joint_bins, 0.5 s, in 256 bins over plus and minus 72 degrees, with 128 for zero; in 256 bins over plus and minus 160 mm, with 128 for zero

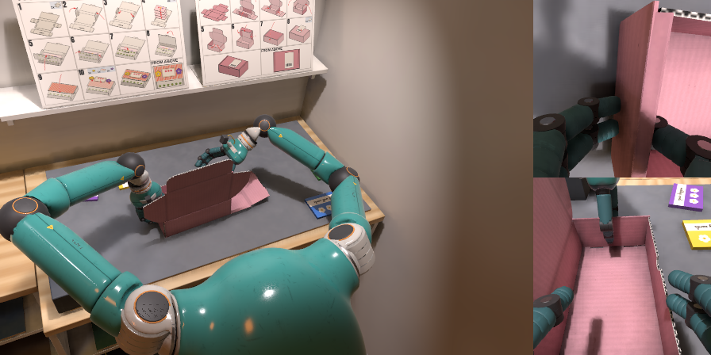R joints 83 57 -36 88 -65 73 -142, 561 -68 129, -5 80 -60, 100 7 1, 84, tips 0 -53 146, 12 48 147, -12 48 147. L joints 120 64 -93 102 -74 63 -26, 526 106 44, 2 -24 -97, 8 -97 24, 4, tips 0 13 143, 12 -8 144, -12 -9 145. Torso joints 373. Base. Camera -293 276 1024, 60 -40 -69, -44 -89 13

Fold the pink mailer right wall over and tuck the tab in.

138 109 116 134 109 115 144 170 128 131 128 128 130 128 128 130 128 128 128 128 128 128 128 128 0 128 128 128 128 128 128 128 128 128 128 128 128 128
